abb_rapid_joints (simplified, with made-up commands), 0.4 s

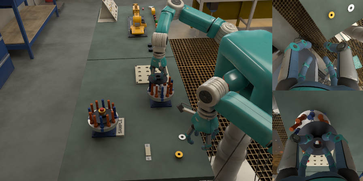R joints 100 64 -91 112 -76 77 -61, 428 -220 176, 0 0 -100, 59 -81 0, 33, tips 0 -23 122, 23 0 122, 0 24 122, -24 0 122. L joints 82 73 -55 110 -76 102 -33, 420 295 260, 1 0 -100, 0 -100 0, 45, tips 0 29 123, 29 0 123, 0 -29 123, -29 0 123. Torso joints 416. Base. Camera 722 765 890, -14 -77 -62, -98 19 -2
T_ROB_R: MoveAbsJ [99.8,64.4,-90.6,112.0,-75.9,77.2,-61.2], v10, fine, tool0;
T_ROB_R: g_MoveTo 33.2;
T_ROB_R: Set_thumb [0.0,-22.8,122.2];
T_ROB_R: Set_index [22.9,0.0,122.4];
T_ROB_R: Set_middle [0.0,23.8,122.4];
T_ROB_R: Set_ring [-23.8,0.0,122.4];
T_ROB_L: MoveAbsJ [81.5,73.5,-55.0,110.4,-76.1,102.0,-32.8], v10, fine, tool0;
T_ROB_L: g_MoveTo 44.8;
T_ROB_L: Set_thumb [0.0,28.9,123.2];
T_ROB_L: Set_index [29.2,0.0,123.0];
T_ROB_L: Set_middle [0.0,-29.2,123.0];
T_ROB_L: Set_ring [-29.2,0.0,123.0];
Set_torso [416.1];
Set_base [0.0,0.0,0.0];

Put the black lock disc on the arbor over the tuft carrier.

T_ROB_R: MoveAbsJ [99.1,66.0,-90.7,116.5,-76.9,76.3,-58.9], v60, fine, tool0;
T_ROB_R: g_MoveTo 18.7;
T_ROB_R: Set_thumb [0.0,2.2,107.8];
T_ROB_R: Set_index [-11.7,0.0,99.8];
T_ROB_R: Set_middle [0.0,-11.4,99.2];
T_ROB_R: Set_ring [11.1,0.0,100.4];
T_ROB_L: MoveAbsJ [81.5,73.5,-55.0,110.5,-76.2,101.9,-32.8], v10, fine, tool0;
T_ROB_L: g_MoveTo 45.0;
T_ROB_L: Set_thumb [0.0,29.7,123.7];
T_ROB_L: Set_index [29.4,0.0,123.6];
T_ROB_L: Set_middle [0.0,-29.4,123.6];
T_ROB_L: Set_ring [-29.4,0.0,123.6];
Set_base [-0.1,0.0,0.0];
